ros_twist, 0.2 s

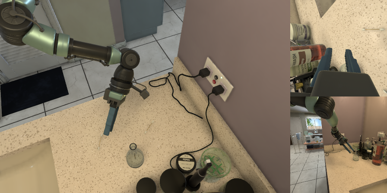R 407 -334 136, -2 -72 -69, -15 69 -71, 26. Camera 635 -546 762, -22 50 -83, 92 38 -1

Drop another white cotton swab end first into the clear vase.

twist: {linear: {x: -0.035, y: 0.005, z: -0.020}, angular: {x: 0.15, y: -0.51, z: -0.47}}
gripper: {position: 0.026}
